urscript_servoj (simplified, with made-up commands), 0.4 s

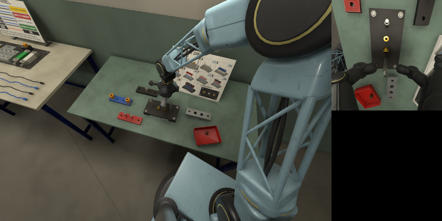R joints -40 29 19 114 -14 39 52, 403 485 139, 0 1 -100, 97 25 1, 44, tips 0 -35 159, 30 118 163, 0 32 161, -30 119 162. Torso joints 486. Camera -3 239 821, 43 27 -86, 53 -85 0
servoj([-0.6898, 0.5013, 0.3251, 1.9859, -0.2425, 0.6805, 0.9113])
rq_move(182)
set_thumb([0.000, -0.035, 0.159])
set_index([0.030, 0.118, 0.163])
set_middle([0.000, 0.032, 0.161])
set_ring([-0.030, 0.119, 0.162])
set_torso([0.486])

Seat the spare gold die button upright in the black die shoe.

servoj([-0.5799, 0.4346, 0.3335, 2.0442, -0.2107, 0.6928, 0.7924])
rq_move(162)
set_thumb([0.000, -0.041, 0.164])
set_index([0.030, 0.124, 0.157])
set_middle([0.000, 0.039, 0.166])
set_ring([-0.030, 0.124, 0.157])
